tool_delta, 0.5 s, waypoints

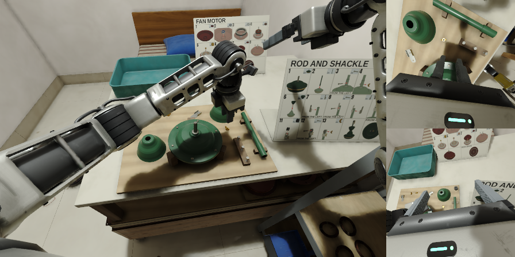R 250 167 453, -22 64 73, 96 0 29, 110. L 113 371 383, 16 98 13, 33 7 -94, 26. Base. Head 8 49. Camera 512, 0 75 66, 100 0 0

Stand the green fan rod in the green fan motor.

R500500500 L538535553489479521500 E499500
